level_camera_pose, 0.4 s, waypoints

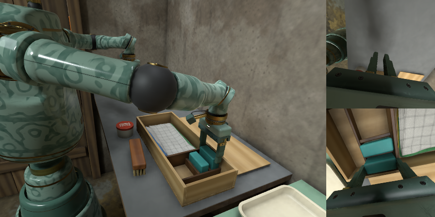R 176 387 540, -1 100 0, -39 0 92, 79. L -175 276 1015, 1 100 0, 92 -1 39, 16. Base. Camera 1263, 1 39 92, 100 -3 0
R544597385499600500461500592079 L456569504501600500592499539016 B500500500

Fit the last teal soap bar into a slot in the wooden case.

R544598385499600500461500592074
